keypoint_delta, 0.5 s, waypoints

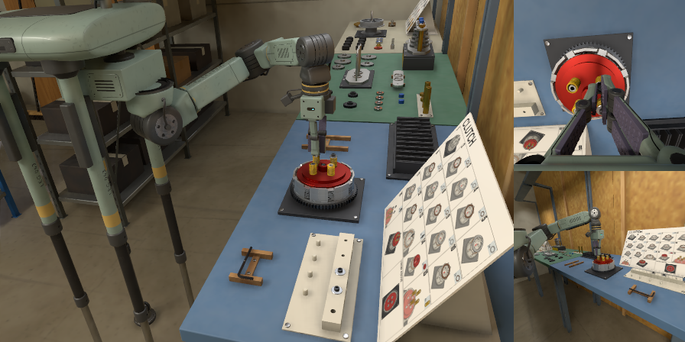R 113 469 944, 0 100 0, 36 0 93, 5. Base. Camera 605, -4 49 87, 100 8 0

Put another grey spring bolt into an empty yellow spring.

R500498500500501489501501510 B500500500
